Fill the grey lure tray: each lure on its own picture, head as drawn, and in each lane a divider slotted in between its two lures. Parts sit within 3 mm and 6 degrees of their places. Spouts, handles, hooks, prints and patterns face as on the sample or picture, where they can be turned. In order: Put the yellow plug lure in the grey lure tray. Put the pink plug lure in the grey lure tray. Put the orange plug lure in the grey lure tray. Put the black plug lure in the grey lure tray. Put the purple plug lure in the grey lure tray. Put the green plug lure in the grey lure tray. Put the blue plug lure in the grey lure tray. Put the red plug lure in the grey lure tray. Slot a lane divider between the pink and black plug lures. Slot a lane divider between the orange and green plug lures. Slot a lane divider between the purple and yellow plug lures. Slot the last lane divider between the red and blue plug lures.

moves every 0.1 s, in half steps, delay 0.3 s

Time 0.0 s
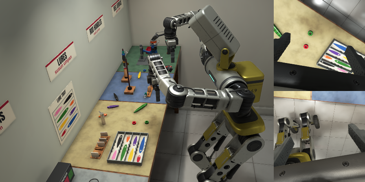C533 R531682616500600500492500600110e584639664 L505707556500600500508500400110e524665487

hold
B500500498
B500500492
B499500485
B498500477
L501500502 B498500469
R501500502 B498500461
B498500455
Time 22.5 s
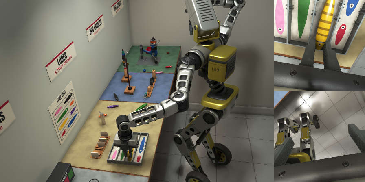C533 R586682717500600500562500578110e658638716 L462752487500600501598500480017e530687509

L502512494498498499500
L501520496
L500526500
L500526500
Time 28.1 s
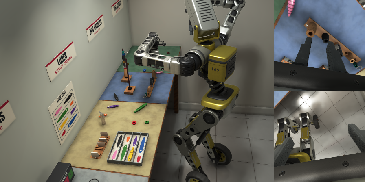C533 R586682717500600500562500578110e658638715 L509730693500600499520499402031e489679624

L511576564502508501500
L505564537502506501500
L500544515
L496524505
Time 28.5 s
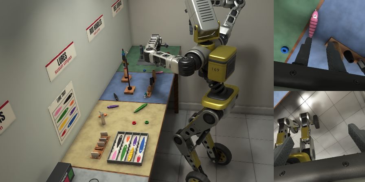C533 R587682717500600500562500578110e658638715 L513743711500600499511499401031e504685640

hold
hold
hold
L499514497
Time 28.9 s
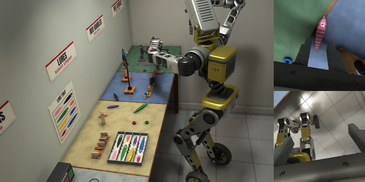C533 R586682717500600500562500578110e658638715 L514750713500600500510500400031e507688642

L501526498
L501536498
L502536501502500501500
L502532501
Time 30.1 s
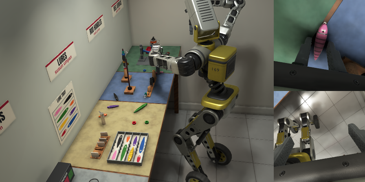C533 R586682717500600500562500578110e658639715 L514760713500600501510501400031e508694641

hold
hold
L500500500500500500493
L500500500500500500504
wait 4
L500484500498500499500
L500464500498496499500
L499436496499476497500
L497414489500454500500
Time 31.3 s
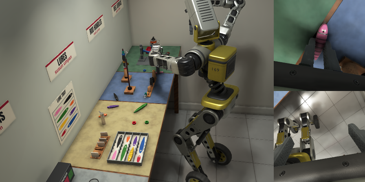C533 R586682717500600500562500578110e658639715 L514760713500600500510500400017e508693641

L496404473500440500500
L496408455500434500500
L493424431498432499500
L490444413498432499500
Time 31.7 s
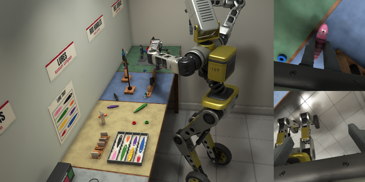C533 R586682717500600500562500578110e658639715 L513745711500600500532500405017e502685639

L488470400498430499500
L488488393499430497500
L486498391499430497500
L482502390498430499500
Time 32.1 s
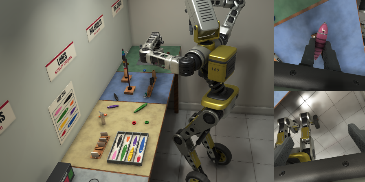C533 R586682717499600500562500578110e658639715 L512730696500600500574501432017e489679624

L480502391498430499500
L475502393498430499500
L470502396498430499500
L466502397498430499500
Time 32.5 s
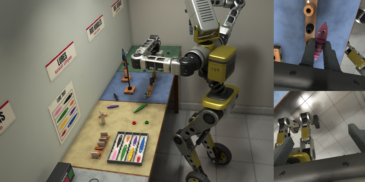C533 R586682717499600500562500578110e658639715 L508729672500600500597500477017e478680604

L459502397499432497500
L454502400499432497500
L446502405498430499500
L438502417497432501500
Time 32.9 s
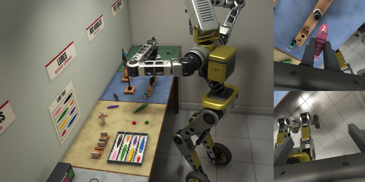C533 R586682717499600500562500578110e658639715 L502729650500600500596500528017e474680580

L426504443498436499500
L419512470500442500500
L433536492499452502500
L453558502499464502500
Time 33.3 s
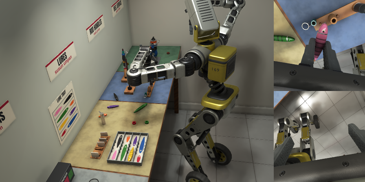C533 R587682717499600500562500578110e658639715 L487730630501600500566500575017e478681559

L475556505500478500500e499514502
L491540503500488500500e499508502
L497520501e499502502
hold
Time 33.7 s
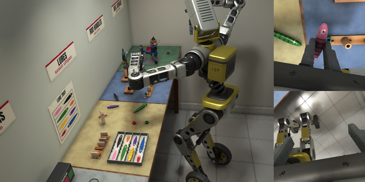C533 R586682717500600500562500578110e658639715 L476739629501600500542500591017e478684557

hold
hold
B501500503
B505500513
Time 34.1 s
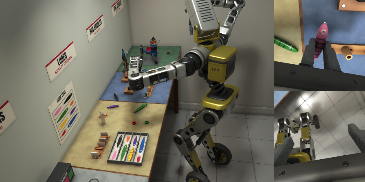C533 R586682717500600500562500578110e658639715 L476742630500600500540500592017e478684558

B512500528
L498502499500498500500 B518501543
R496500501 L498502499 B522501555
B526501564
R498500499 L501500498 B528502570
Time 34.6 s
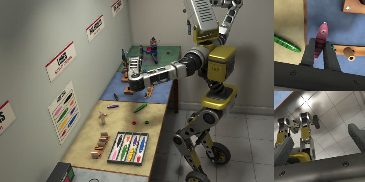C533 R579682718499600500558500582110e647639722 L473742625500600500535500594017e479684552

B530502573
B530502573
B528502570
B525502563
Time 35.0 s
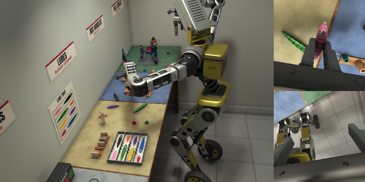C533 R545682719500600500538500592110e614638737 L463742605500600500513500599017e485684536

B521501554
B517501542
B511500528
R503500500 B505500512
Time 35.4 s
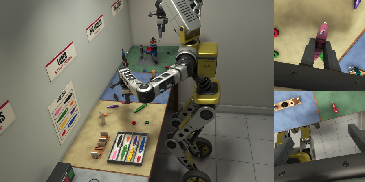C533 R519682715500600500522500598110e581638745 L459742588500600500496500600017e493684523

R504500502 L500498503
hold
hold
hold
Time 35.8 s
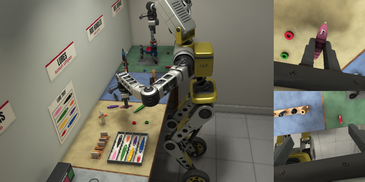C533 R509682712500600500515500599110e572638746 L458742581500600500489500599017e495684520

E505501
E525503
E557506
E591509
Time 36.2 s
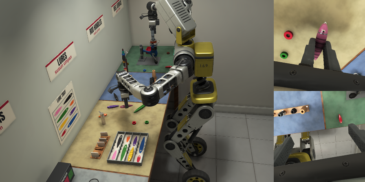C533 R510682712500600500515500599110e573639746 L458742581500600500489500599017e495684520

E618511
E629512
E625512
E603510
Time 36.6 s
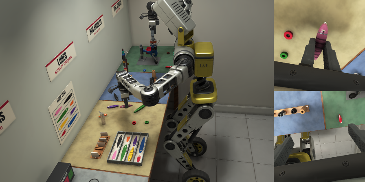C533 R510682712500600500515500599110e573639746 L458742581500600500489500599017e495684520

E569507
hold
hold
hold
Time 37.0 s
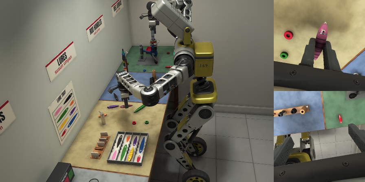C533 R510682712500600500515500599110e573639746 L458742581500600500489500599017e495684520

hold
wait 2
L499492494500496500500
L498482482500488500500
L490476455500478500500
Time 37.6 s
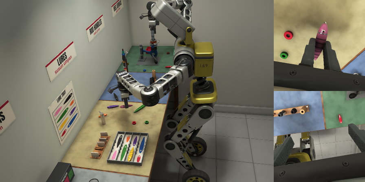C533 R510682712500600500515500599110e573639746 L458742581500600500489500599017e495684520

L485478430500468500500
L483484410500462500500
L482488402500458500500
L480492398500458500500
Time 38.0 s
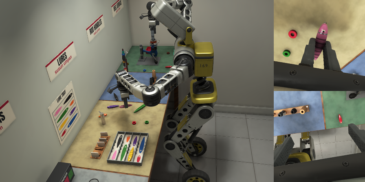C533 R510682712500600500515500599110e573639746 L456738575500600500477500597017e500683516

L480496398498458500500
L480498398498458500500
L480498400498456500500
L480502400500456502500
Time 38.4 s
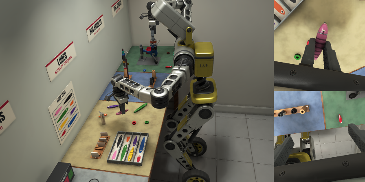C533 R510682712500600500515500599110e573639746 L452736551501600500445500584017e510682509

L480504398500458502500
L480508398498458500500
L480514400498458500500
L479524404498458500500
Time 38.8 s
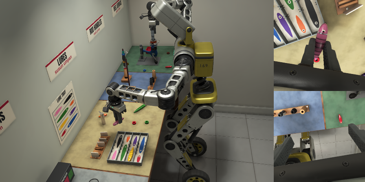C533 R510682712500600500515500599110e573639746 L448736532500600500424500565017e516682507

L481532406500458500500
L484548420500464502500e483502504
L486558436498470502500e481508510
L492550463498480502500e485510507
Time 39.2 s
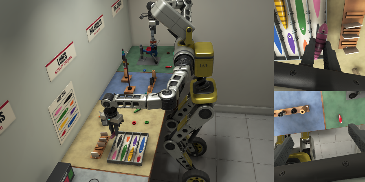C533 R510682712500600500515500599110e573639746 L444740510501600500408501538017e515683507

L498540484500490500500
L498518498
L500506502
hold
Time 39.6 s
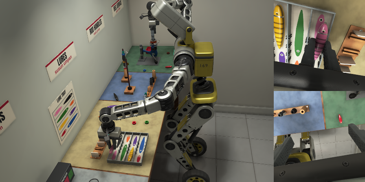C533 R510682712500600500515500599110e573639746 L441751499500600500402500520017e512684509

hold
L502506498
L505512494498498500500
L504520496
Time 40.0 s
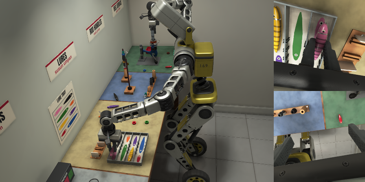C533 R510682712500600500515500599110e573639746 L441752499500600500402500519017e512684509

L502526498500500500500
L500528500
L500522500
L500512500
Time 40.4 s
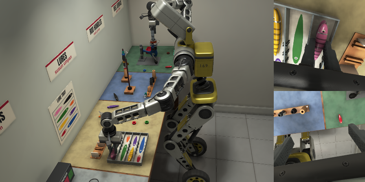C533 R510682712500600500515500599110e573639746 L442756498500600500402500518017e512685509

L502504500
hold
L500500500
L500500500500500500510
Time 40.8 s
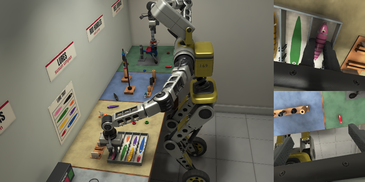C533 R510682712500600500515500599110e573639746 L442759498500600500402500519017e511686509

L500500500500500500503
L500498500
L500484500
L500468500
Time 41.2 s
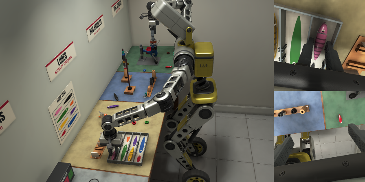C533 R510682712500600500515500599110e573639746 L442759498500600500402500519020e511686509

L500462500
L500462502
L505466515500506500500
L511474533500512500510
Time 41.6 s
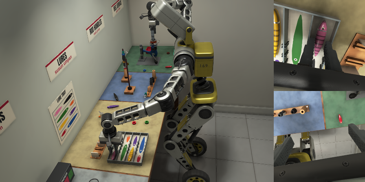C533 R510682712500600500515500599110e573639746 L442754498500600500402500519020e512685508

L522480562500522500500
L531486592500530500500
L538490604500532500500
L540496608502534498500
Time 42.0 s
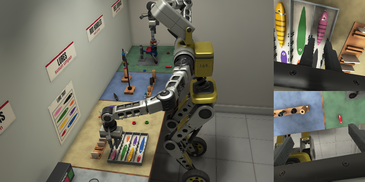C533 R510682712500600500515500599110e573639746 L445747508500600499405500530020e516683507

L533500610502534498500
L525502611500534498500
L509502613500534500500
L493500614502534500500e446502523
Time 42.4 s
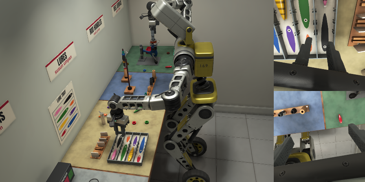C533 R510682712500600500515500599110e573639746 L452746528500600500413500550030e520682505

L473500610502534500500
L458500604500534500500
L442502595500534498500
L429500587500534500500
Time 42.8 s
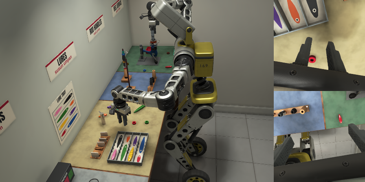C533 R510682712500600500515500599110e573639746 L450746555499600500431500573030e509683510

L420500582502534500500
L418502578502532500500
L420506575500528500500
L427508567500524502500
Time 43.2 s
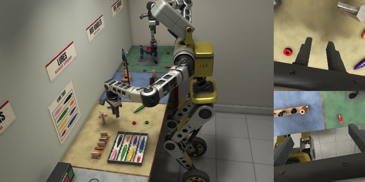C533 R510682712500600500515500599110e573639746 L437747571500600500449500586030e491686524

L447512547500514502500
L470514523500506502500
L487510507
hold
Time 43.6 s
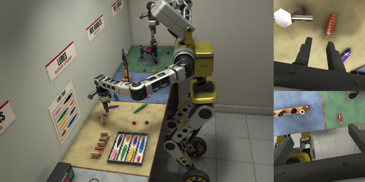C533 R510682712500600500515500599110e573639746 L422748586501600500464500593030e479688542

hold
hold
L498504500500496500500
L496510502502494500500
L496520502
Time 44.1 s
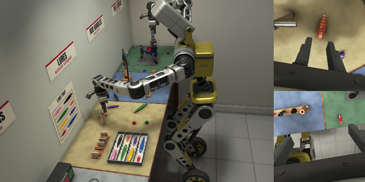C533 R510682712500600500515500599110e573639746 L421750586500600500465500594030e478688544

L500526500500498500500
L500532500
L500532500
L500528500
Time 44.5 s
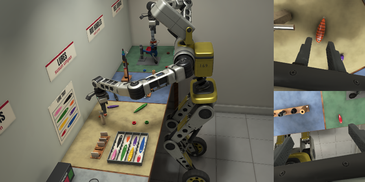C533 R510682712500600500515500599110e573639746 L420753587500600500462500593030e478690544

L500522500
L500512500
L500506500
hold
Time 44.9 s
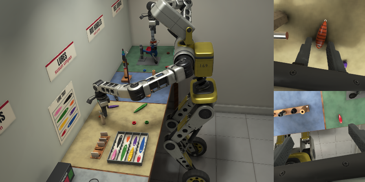C533 R510682712500600500515500599110e573639746 L420759587500600500462500593030e478693545

hold
L500500500500500500481
hold
hold
